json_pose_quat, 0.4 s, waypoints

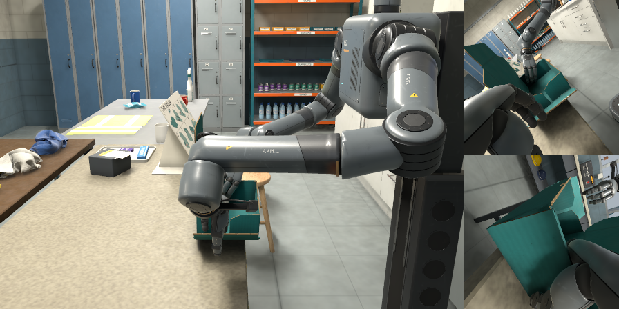R 481 -127 801, 54 1 -84, 1 100 1, 4, tips 18 36 122, 24 56 123, 6 57 123, -14 58 120. L 461 321 894, -1 -20 -98, 1 98 -20, 56, tips 16 -11 124, 27 -83 125, 6 -83 124, -16 -83 121. Base. Camera 408 1140 1325, 3 -96 -29, -100 -3 0
{"right": {"position": [0.481, -0.127, 0.801], "rotation": [0.283, 0.006, 0.959, 0.005], "gripper": 0.004, "thumb": [0.018, 0.036, 0.122], "index": [0.024, 0.056, 0.123], "middle": [0.006, 0.057, 0.123], "ring": [-0.014, 0.058, 0.120]}, "left": {"position": [0.461, 0.321, 0.894], "rotation": [0.003, -0.006, -0.995, 0.101], "gripper": 0.056, "thumb": [0.016, -0.011, 0.124], "index": [0.027, -0.083, 0.125], "middle": [0.006, -0.083, 0.124], "ring": [-0.016, -0.083, 0.121]}, "base": [0.000, 0.000, 0.000]}

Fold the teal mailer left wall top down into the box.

{"right": {"position": [0.480, -0.128, 0.795], "rotation": [0.276, 0.006, 0.961, 0.003], "gripper": 0.000, "thumb": [0.021, 0.064, 0.110], "index": [0.023, 0.042, 0.117], "middle": [0.006, 0.050, 0.120], "ring": [-0.014, 0.057, 0.120]}, "left": {"position": [0.460, 0.308, 0.838], "rotation": [0.003, -0.003, -0.997, 0.077], "index": [0.026, -0.083, 0.125]}, "base": [0.000, 0.000, -0.001]}
